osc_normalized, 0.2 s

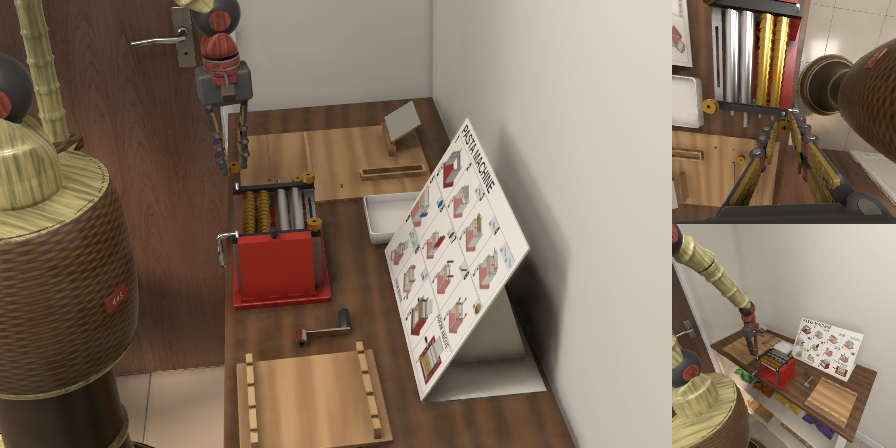R 321 247 183, 0 1 -100, -78 -62 0, 22. Base. Camera 1177 -1131 1026, -37 77 -52, 91 40 -5

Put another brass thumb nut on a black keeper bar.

[0.005, 0.000, -0.003, 0.000, 0.000, 0.000, 0.81, 0.000, 0.000, 0.000]
